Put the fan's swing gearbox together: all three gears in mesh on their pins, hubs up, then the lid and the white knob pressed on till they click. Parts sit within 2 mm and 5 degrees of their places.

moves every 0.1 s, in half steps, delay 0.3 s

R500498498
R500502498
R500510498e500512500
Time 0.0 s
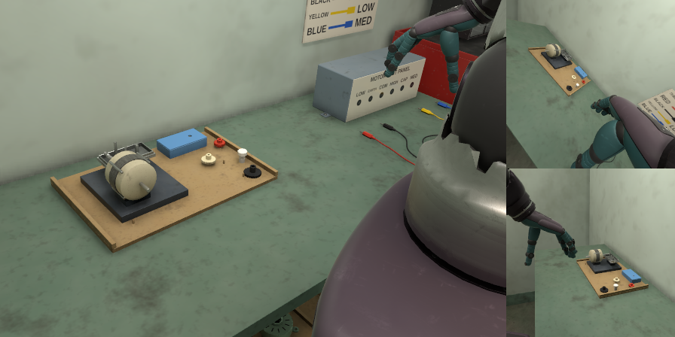C532 R581576454500600500416500554096t515488623i521606624m504606625r487607622l472604602e584471376

R498524498e500526500
R498538498e500542500
R498552498e500552500
R500564498e502560504
R500566498e502562504
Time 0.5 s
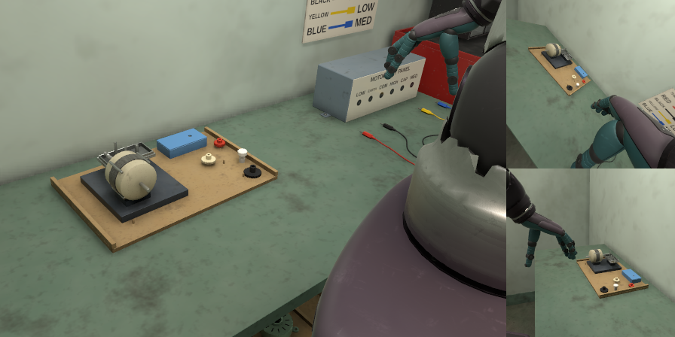C532 R581579454500600500416500554096t515488623i521606624m504606625r487607622l472604602e584475376

R500562498e502560502
R500560498e502558500
R498554496e500556500
R500554498e500556500
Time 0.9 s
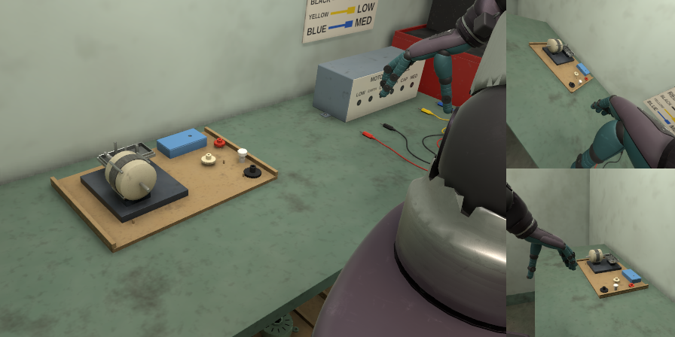C532 R581589455500600500416500554096t515488623i521606624m504606625r487607622l472604602e585485377

R500552498e500556500
R500554498e500556500
R500554498e500556500
R498554498e500556500
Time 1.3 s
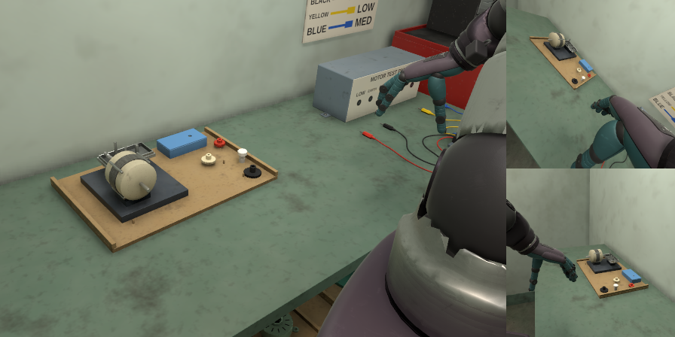C532 R581598454500600500416500554096t515488623i521606624m504606625r487607622l472604602e585494377

R498554498e500556500
R498554498e500556500
R500554498e500556500
R500554498e500556500
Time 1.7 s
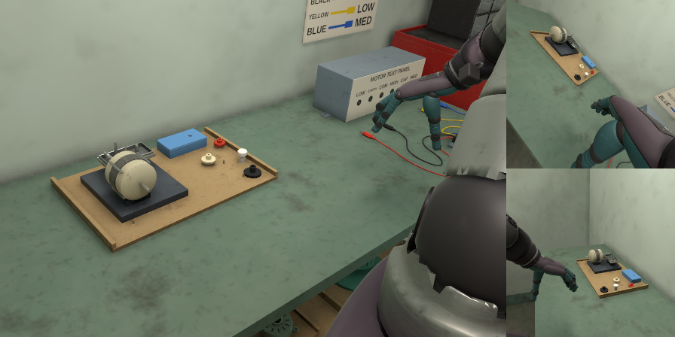C532 R581607454500600500416500554096t515488623i521606624m504606625r487607622l472604602e585503377

R500550498e498554498
R500540498e496550496
R500526498e496536496
hold
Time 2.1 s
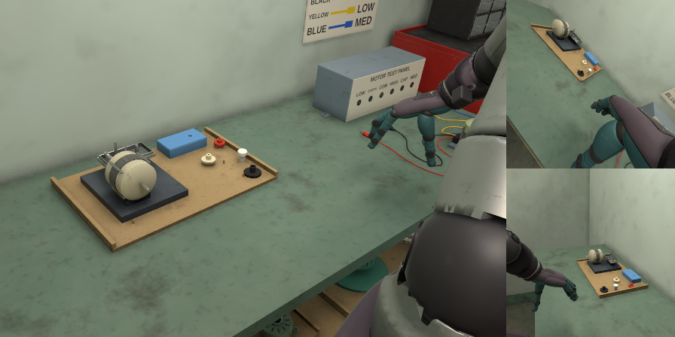C532 R581617454500600500416500554096t515488623i521606624m504606625r487607622l472604602e585512377

hold
R498502498
hold
hold
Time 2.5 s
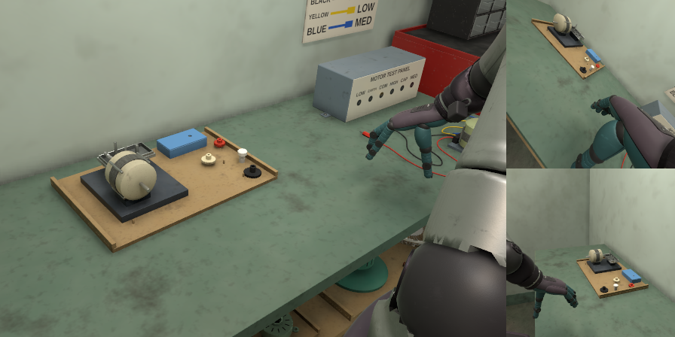C532 R581621454500600500416500554096t515488623i521606624m504606625r487607622l472604602e584516376

hold
R480494503t500503501i500497501m500496500r500497500l500498501
R458488510t500505501m500499500r500496500l500497502
R425488519t500517504i500492503m500496501
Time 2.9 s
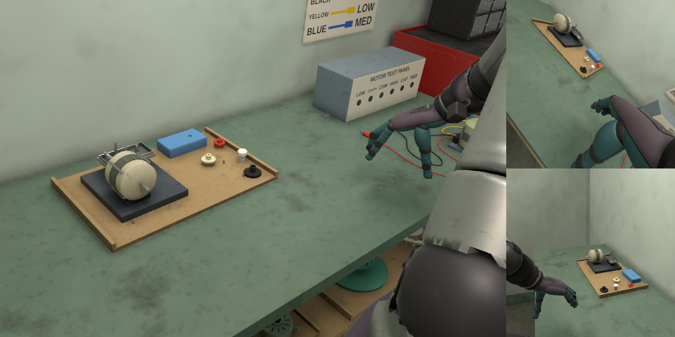C532 R581621454500600500416500554096t515488623i521606624m504606625r487607622l472604602e584516376

R399496527t500506501i500495501m500497500
R379504532t500497500i500499500m500498500
R372510536i500504498
R370514536
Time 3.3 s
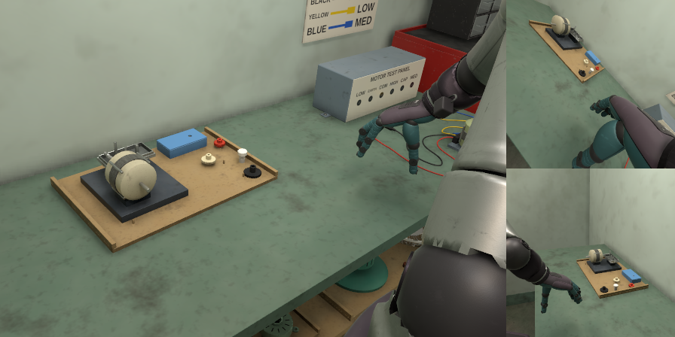C532 R571620457500600500416500554086t515500626i521598627m504602626r488603622l472601604e580515377

R370516536t500498500
R369518534
R369520534
R369524534
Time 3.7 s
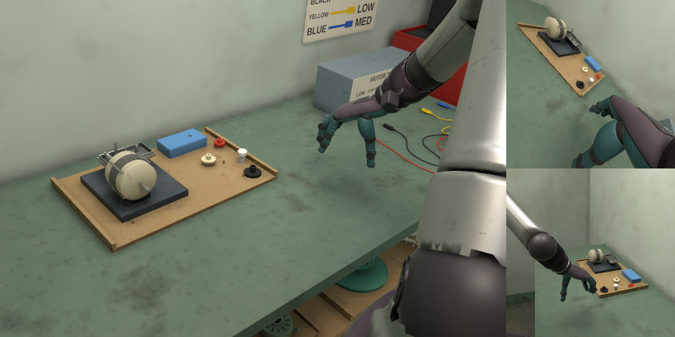C532 R550622463500600500416500554093t515492624i521597627m504602626r487603622l472601604e572517382

R371526534
R373528534502502500500
R379530532
R397532525
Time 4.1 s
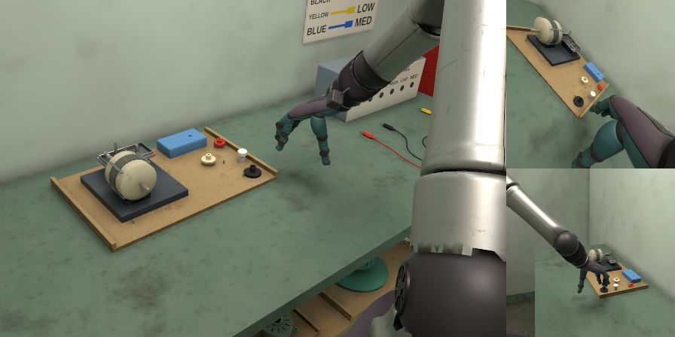C532 R529626469500600499416500554093t515492624i521597627m504602626r487603622l472601604e562521388

R421530520
R454520510
R478510503
hold
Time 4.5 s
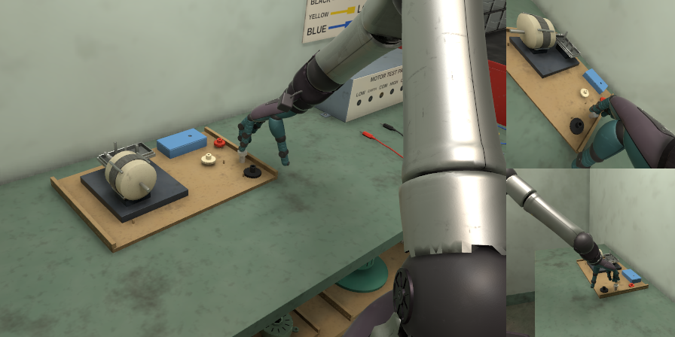C532 R511631474500600500416500554093t515492624i521597627m504602626r487603622l472601604e553527394

hold
hold
hold
hold
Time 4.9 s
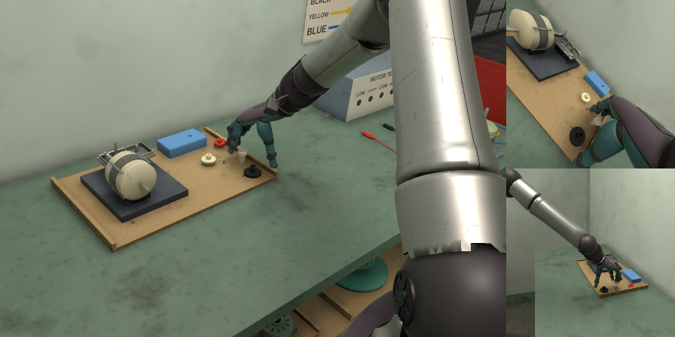C532 R508633475500600500416500554093t515492624i521597627m504602626r487603622l472601604e551528395

hold
R502496496
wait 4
Ri499505499m500493500r500498500
Rt500498500i497506498m500471493r500481499l501492503
Rt500497499i496507498m501449472r501451484l504465504
Rt500496499i496504498m502453456r502443460l507442484
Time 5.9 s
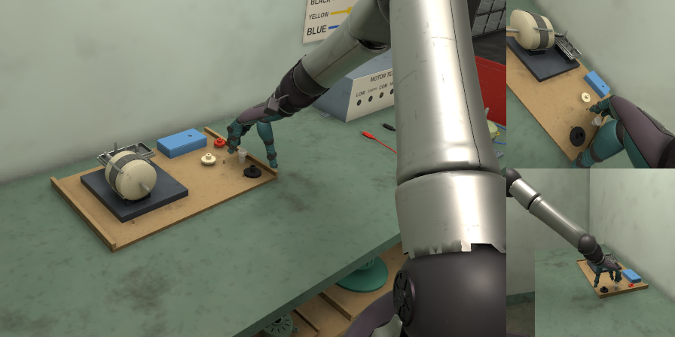C532 R508633475500600500416500554093t515492624i521597627m504602626r487603622l472601604e551528395

Rm502473462r502461447l506448457
Ri498502499l503475454
Rm500498493l500496473
Rm500499494l500501491
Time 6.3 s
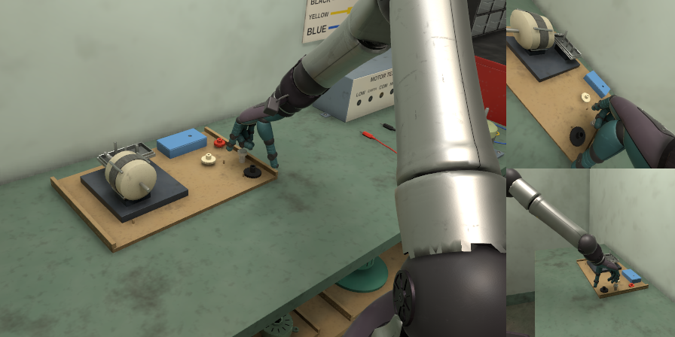C532 R508633475500600500416500554072t515489623i516603625m505548590r489546594l477551600e551528395

R502500498t500505502i500494501l501500497
R504504496t500512502i500488501
R506510496t500511501i500489500
R506518496t500512500
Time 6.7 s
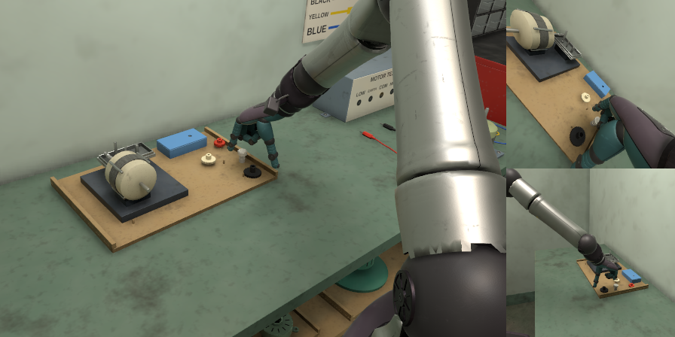C532 R508633475500600500416500554071t515488623i515603625m506544576r490540567l478538562e551528395

R506522496i500492499
R504522496i500488500
R502520498t500503498i500487500
R502516498t500510500i500488500
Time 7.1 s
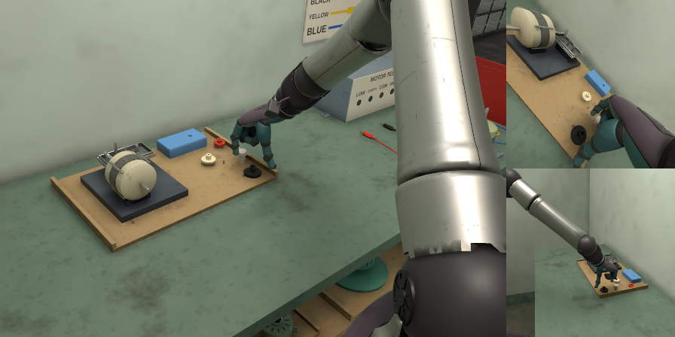C532 R509635475500600500416500554050t515502627i515590625m506543574r490540567l479539560e552529395

R502512498t500512500i500488500
Rt500511500i500495500
Rt500510500i500495500
Rt500510500i500497500
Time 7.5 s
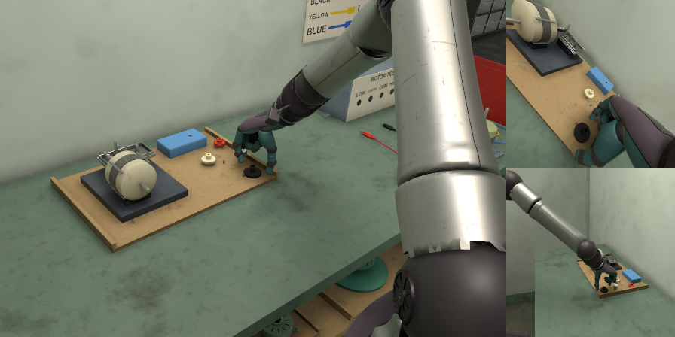C532 R509638475500600500416500554034t515510625i515575625m506543574r490540567l479539560e553531397

Rt500499500i500498500
R500498498t500508498i501488497m500500499r500500498l500501498
Rt500504500i500499500m500501500r500500499l500500499
Rt501511498i501492498m500500499r500500499l500500499
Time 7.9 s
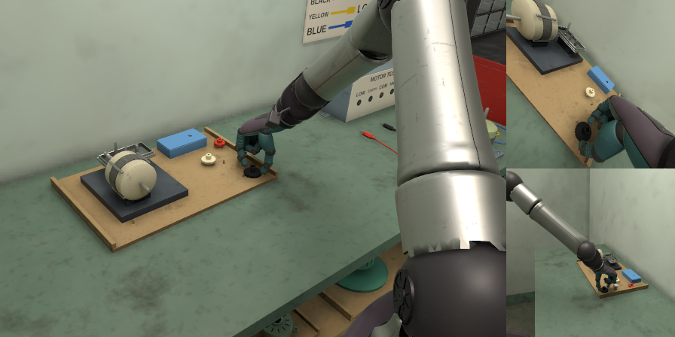C532 R509639475500600500416500554019t515522625i515568626m506543574r490540567l479539560e553531397

Rt500500501i499501502m500500501r500500501l500500501
R500500498t500503501i500498501
R498502498t499501501i499499501
Rt500505500i501494500
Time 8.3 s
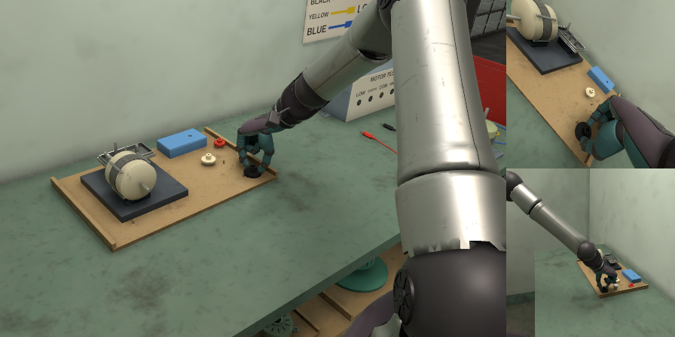C532 R509639475500600500416500554009t516529623i516562624m506543573r490540565l479539559e553531397

Rt500506500
Ri501494500
Rt500501500i500498500
Rt500505498i500494498m500500499r500500499l501500499
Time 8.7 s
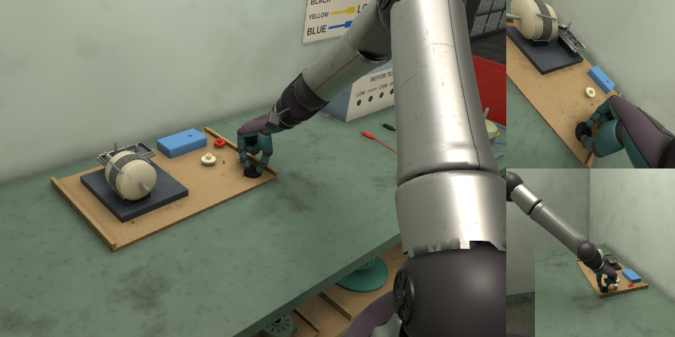C532 R509639475500600500416500554005t515531624i516559626m506543574r490540566l478539560e553532397

Rt500507497i501492496m500500497r500500497l501500497
Ri501493497
R500496496t500509498i501492498m500500497r500500497l501500497
R490484496500502500500m500500497r500500497l501500497
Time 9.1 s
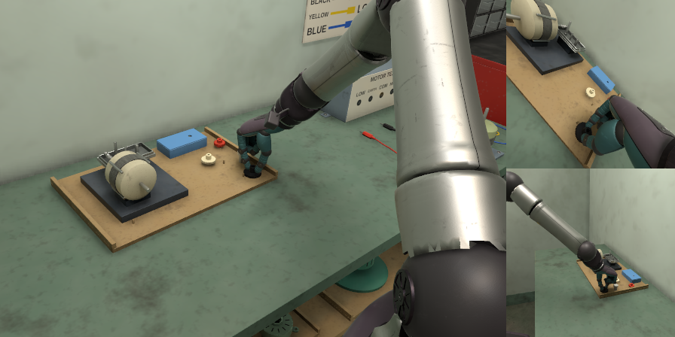C532 R509639475500600500416500554003t515532625i516557626m506543574r490540566l479539559e553532397

R474470495500504500500m500500497
R444454493500506500500t501508498i502491497m500500497r500500497l500500498e449472480
R415446488500510500500
R389440485500512500500m500500497r500501498l500501498
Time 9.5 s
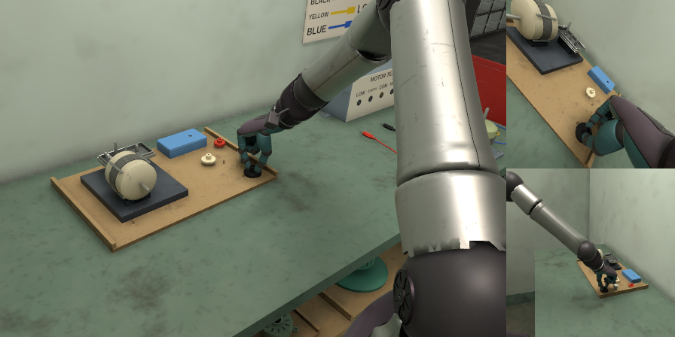C532 R508638475500600500416500555002t515533624i516557626m506543570r490540562l479539555e552530396

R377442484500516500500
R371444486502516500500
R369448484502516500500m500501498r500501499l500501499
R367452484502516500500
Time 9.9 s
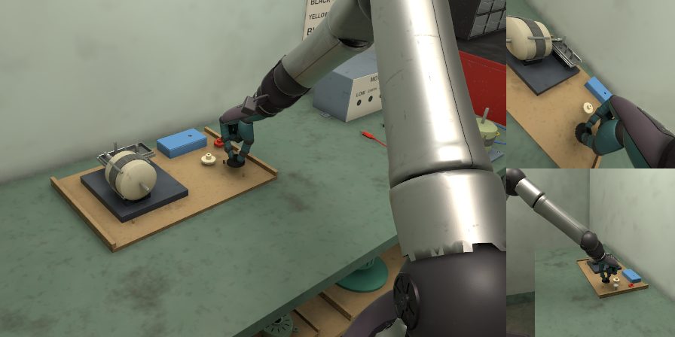C532 R494630473500600500419500559002t515533624i517556626m506544567r490540559l479540553e539525392

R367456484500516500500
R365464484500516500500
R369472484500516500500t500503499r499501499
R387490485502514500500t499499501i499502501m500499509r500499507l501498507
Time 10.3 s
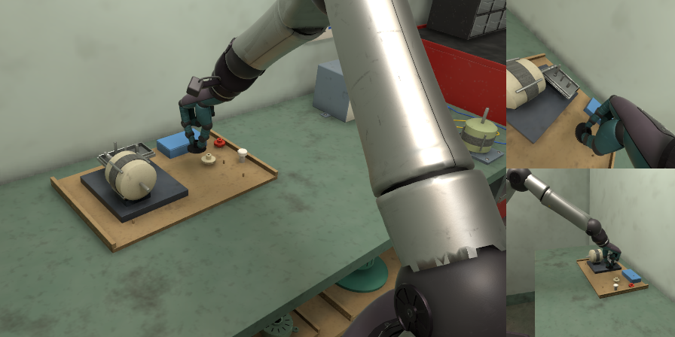C532 R473622471500600500425500566000t515536624i517553625m506545565r490541558l478541552e523524385

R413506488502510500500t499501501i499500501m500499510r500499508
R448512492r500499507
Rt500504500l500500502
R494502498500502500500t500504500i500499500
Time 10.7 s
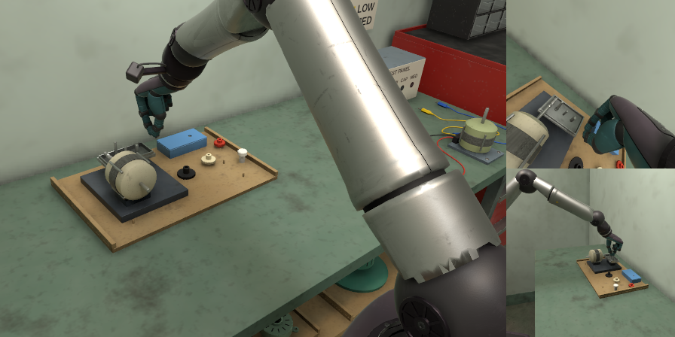C532 R452619469500600500431500573000t515538624i517552625m506543569r490541561l479540556e508528380

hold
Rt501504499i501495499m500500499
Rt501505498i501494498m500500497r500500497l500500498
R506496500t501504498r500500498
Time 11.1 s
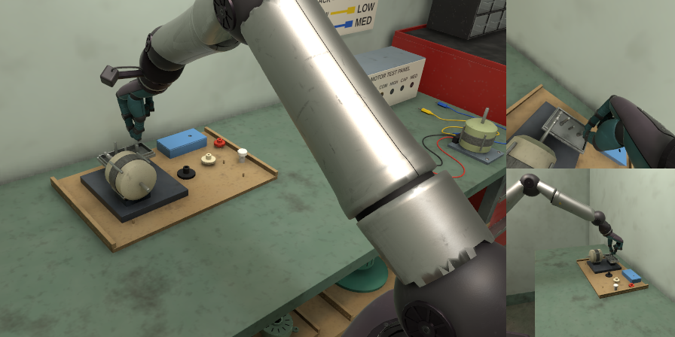C532 R448620468500600500433500574000t515540625i516552626m506544574r490540566l479539559e505530379

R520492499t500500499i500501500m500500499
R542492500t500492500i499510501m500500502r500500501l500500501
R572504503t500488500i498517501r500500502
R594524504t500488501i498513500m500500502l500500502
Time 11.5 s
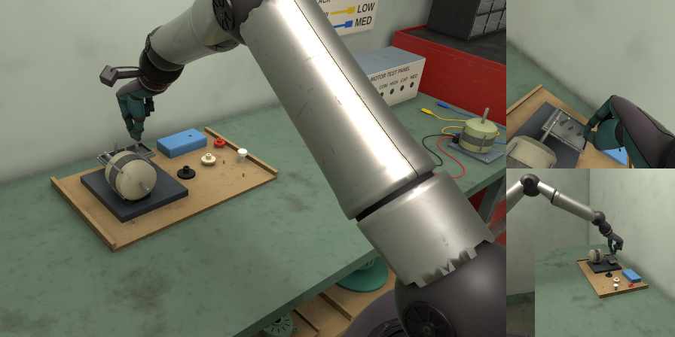C532 R448620468501600500433500574000t515540624i517551625m506544572r490540564l479539558e506530379

R606546505t500493500
R604556505i500502499r500500501
R584558504
R560550501
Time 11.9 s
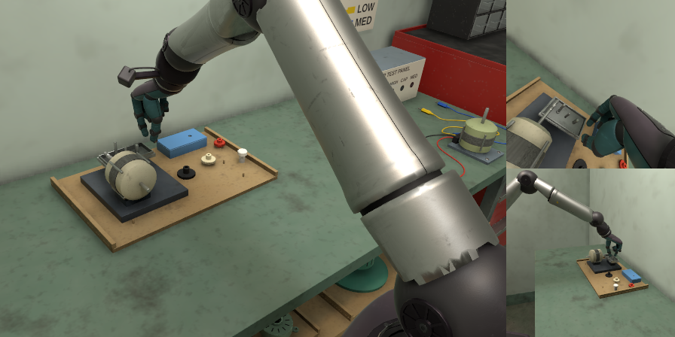C532 R459622469500600500433500574011t515528624i515565626m506544574r490540565l478539559e514526382

R534532498
R516516497
hold
hold
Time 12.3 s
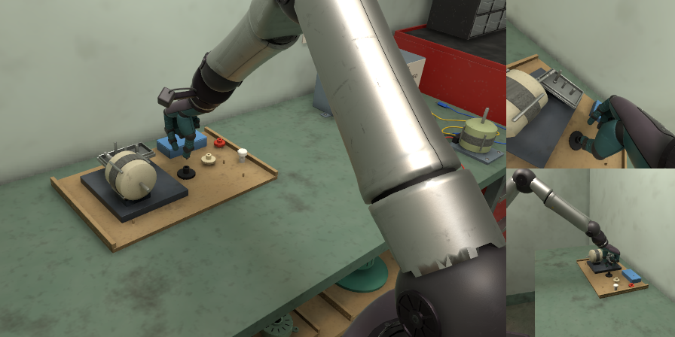C532 R472631470500600500433500574013t515527624i515566625m506544574r490540566l478539560e522526387

hold
R500510498
R500522498
R500532498
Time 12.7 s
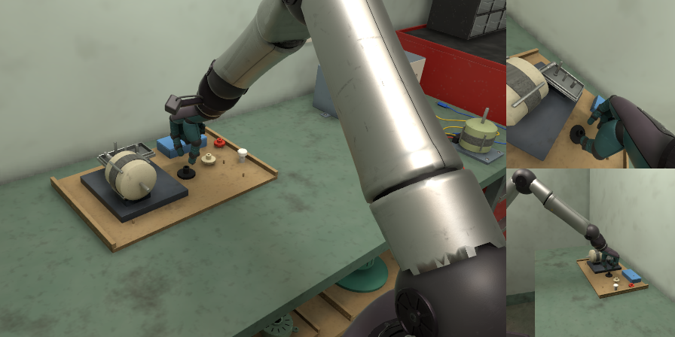C532 R473632470500600500433500574013t515527624i515566625m506544574r490540566l478539560e523527387

R502532498
R502526500
R502518500
hold
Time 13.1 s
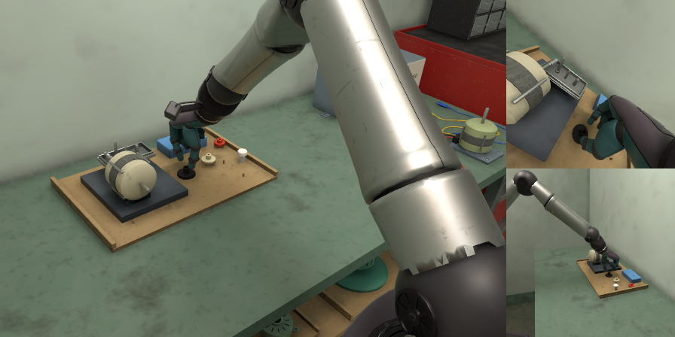C532 R473636470500600500433501574013t515527624i515566625m506544574r490540566l478539560e523529389

hold
hold
hold
R502500496t500505500i500496500
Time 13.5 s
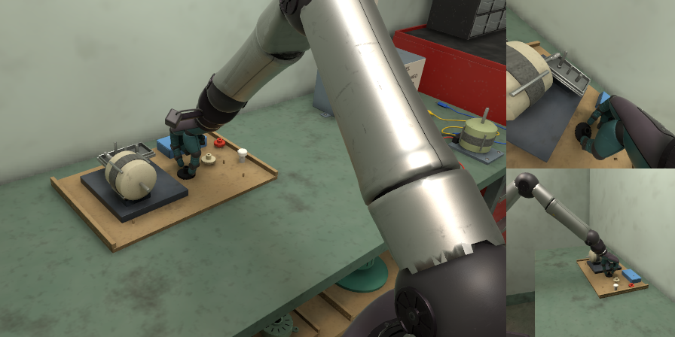C532 R473639470500600500433500574013t515527624i515566625m506544574r490540566l478539560e523530390

R502502496
Ri500496500
Rt500504500i500496500
Rt500503500i500496500
Rt500503500i501496500
Rt500504500i500497500
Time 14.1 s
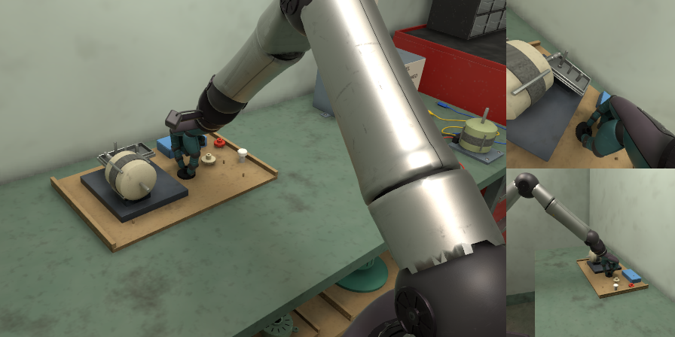C532 R473639470500600500433500574006t515532624i515562625m506544574r490540566l478539560e523530391

Rt500503499i500497499r500500499
Rt501506498i501493498m500500497r500500497l501500497
hold
R500490498t500507498i501492498m500500497r500500497
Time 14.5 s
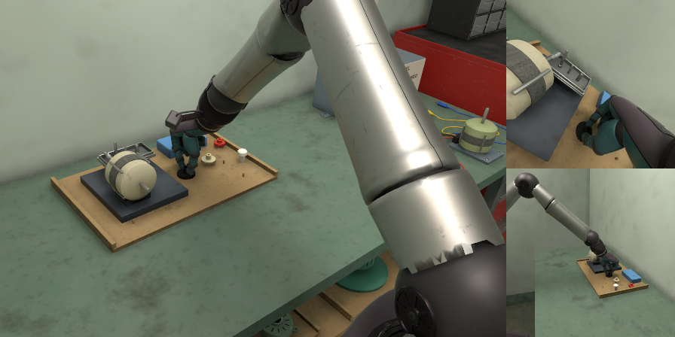C532 R473639470500600500433500574003t515534625i516560626m506544574r490540566l478539560e523530391

R498472498i501493498m500500497r500500497l501500497
R488446499m500500497
R472422497m500500497r500500497
R450408494m500500497r500500497l500501498
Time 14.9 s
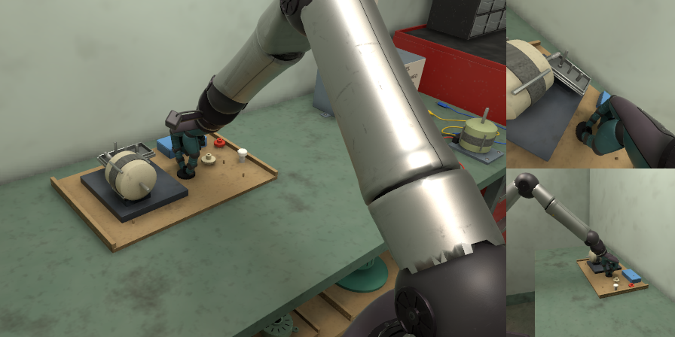C532 R473639470500600500433500574002t515534624i516559625m507544571r490540563l479539557e523530390

R430406493
R412418492t501507498m500500497r500501498
R397436491
R403466490r500501499l500501499
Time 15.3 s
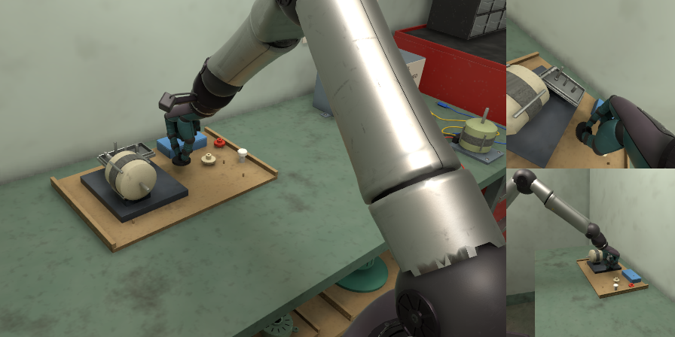C532 R468627469500600500433500574002t515534624i516558625m507544567r490540559l479540554e518525384

R424498492
R454516494
R478516497r499501499
hold
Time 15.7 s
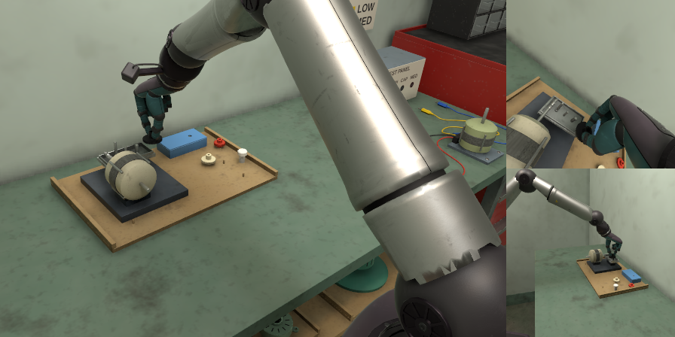C532 R452618468500600500433501574002t516535624i516558625m507544565r490541558l479541553e508527379

hold
hold
R502502500
R502504500
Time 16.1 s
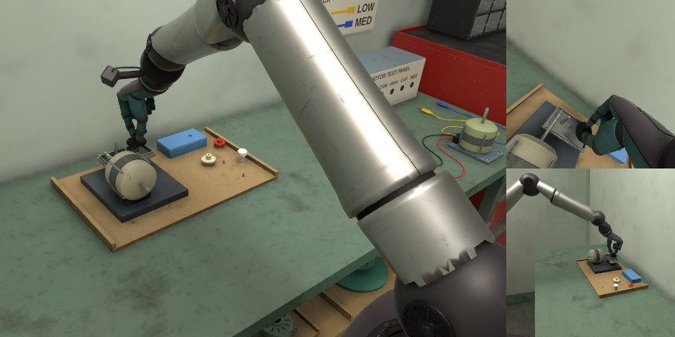C532 R448620468501600500433500574002t516535624i516558625m507544565r490542557l478541552e506530379

R500510500
R500516500
R500524500
R502528498
R502526498
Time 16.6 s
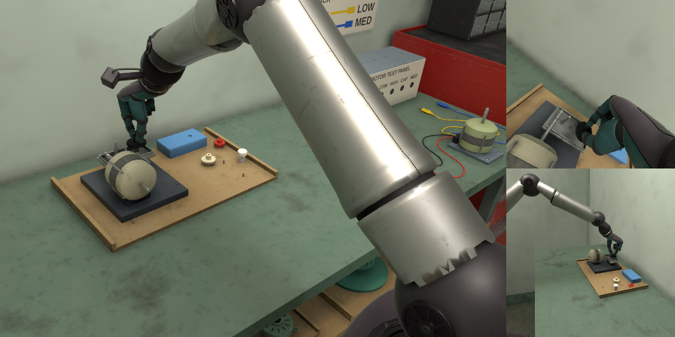C532 R448621468500600500433500574002t516535624i516558625m507544565r490542557l478541552e506530380

R502518498
R502510498
hold
hold
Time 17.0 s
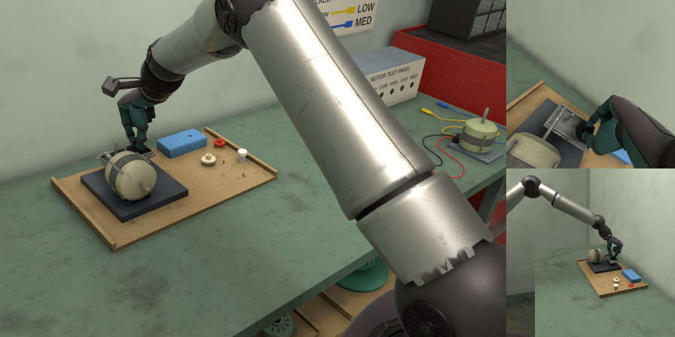C532 R448626468500600500433500574002t516534624i516558625m507544565r490542557l478541552e506532381

hold
hold
Rt500504499i500497499
R502496500t499500500i500499500
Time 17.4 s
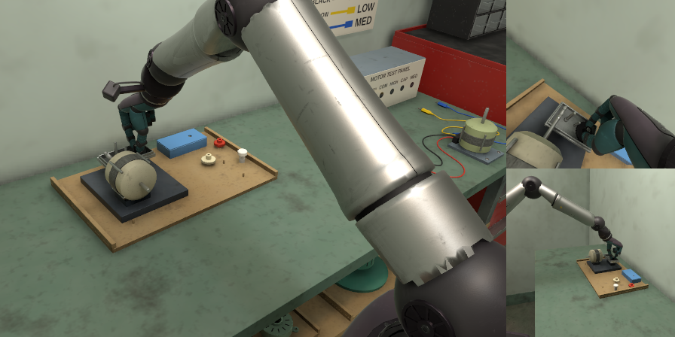C532 R448627468500600500433500574002t516534624i516558625m507544565r490542557l478541552e506532381

Rt500498500i500502500
Rt500496500i500504500
Rt500496500
Ri499504500m500500501r500500501
Rm500499504r500500502l500500503
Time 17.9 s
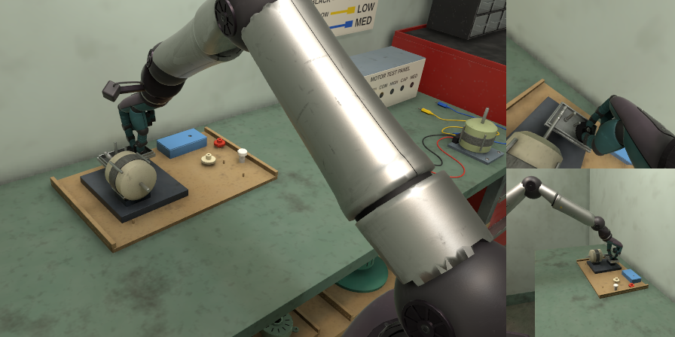C532 R448627468500600500433500574004t515533624i516560626m507544565r490542557l478541552e506532381

Rm500499505r500499506
R510494502t500497500i500503500m500500504l500499503
R524484507m499501504r500500504l500499502
R551482518m499501504r500500502e526486509
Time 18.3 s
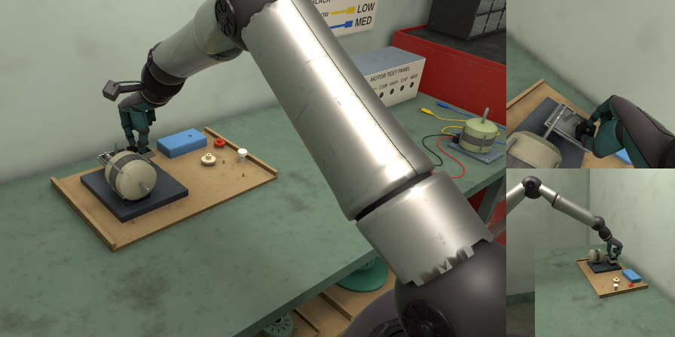C532 R448627468500600500433500574009t515529624i515564626m507543567r490542559l478541554e506532381

R579486530m500500502r500500502l500500502e543486520
R602496541m500500502e558490531
R614508547r500500502e570496539
R618518547r500499501l501500501e572502543
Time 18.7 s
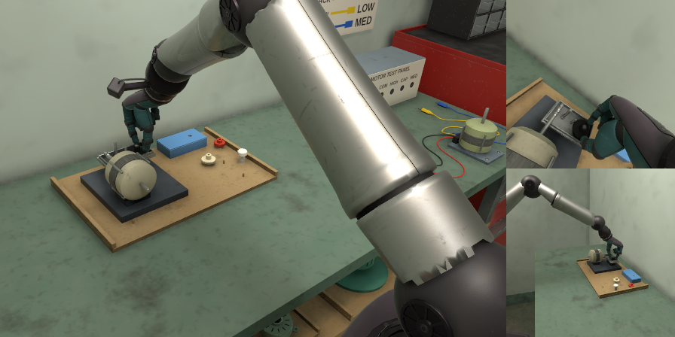C532 R453625470501600500433500574014t515527624i515567626m506544572r490541564l478540556e509530383

R616524545m500500501r500499501e572510543
R604530539e564516541
R584534532l500499501e552520536
R555530519e533518526
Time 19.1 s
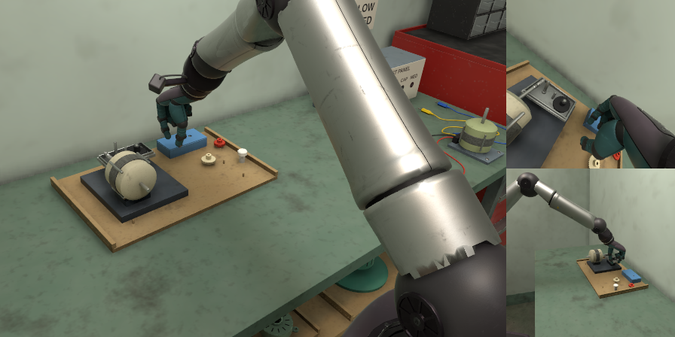C532 R470626477500600500433500574014t515527624i515567626m506543574r490540566l478540558e521530389

R529518511e517512515
Rl501500501e506506506
hold
hold
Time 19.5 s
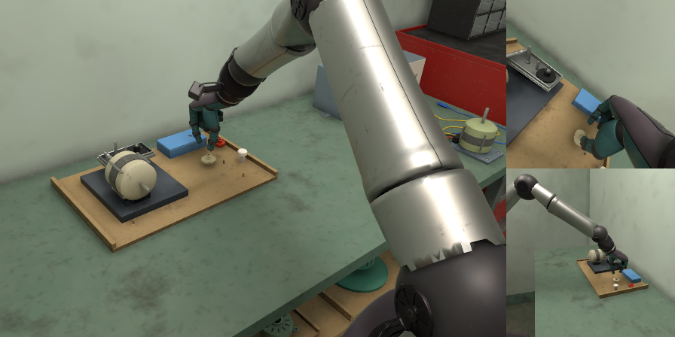C532 R483632483500600500433500574014t515527624i515567626m506543574r490540566l478539559e528533394

hold
R502508496
R502516496
R502524496
R500524496
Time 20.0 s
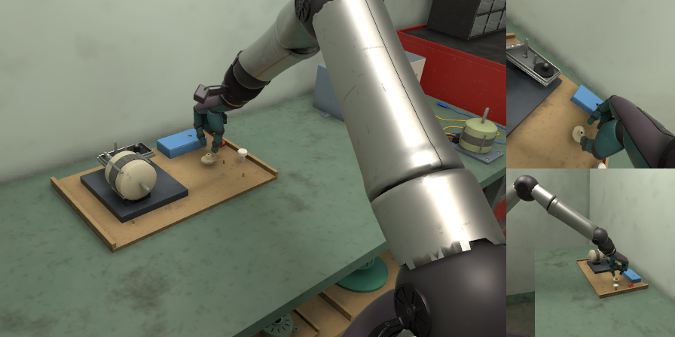C532 R484632483500600500433500574014t515527624i515567626m506543574r490540566l479539560e528533394

R502520498
R502514498
hold
R500502498
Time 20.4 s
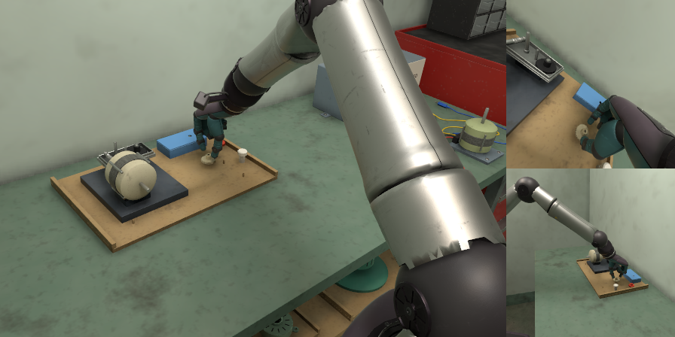C532 R484636483500600500433500574014t515527624i515567626m506543574r490540566l479539560e529535396

hold
hold
R500500498t500505500i500494500
R500502498
Ri500494500
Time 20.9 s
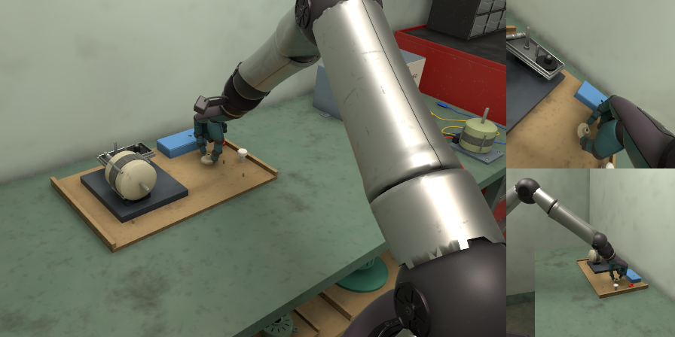C532 R484638483500600500433500574014t515527624i515567626m506543574r490540566l479539560e529536396

Rt500504500i501494500
Rt500504500i501494500
Rt500504500i501494500
Rt500501500i500497499
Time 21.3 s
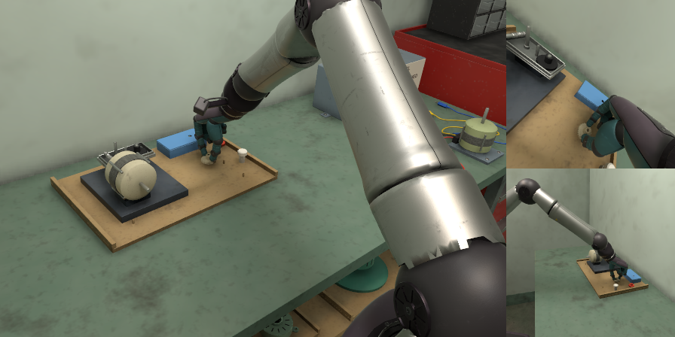C532 R484638483500600500433500574005t515532624i516560626m506543574r490540566l479539560e529536396

Rt501505498i501493497m500500498r500500498l500500499
Rt500507498i501492497m500500497r500500497l500500497
Rm500500497
R498490496i501493498m500500497r500500497l501500497
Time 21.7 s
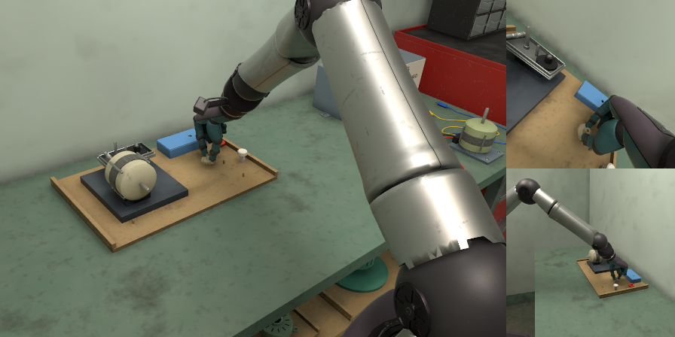C532 R484638483500600500433500574003t515532625i516558626m506544574r490540566l479539560e529536396

R490474492t501507498m500500497r500500497l501501498
R473454485m500500497l501501498
R449438474m500500497r500500497l500500498
R424432463
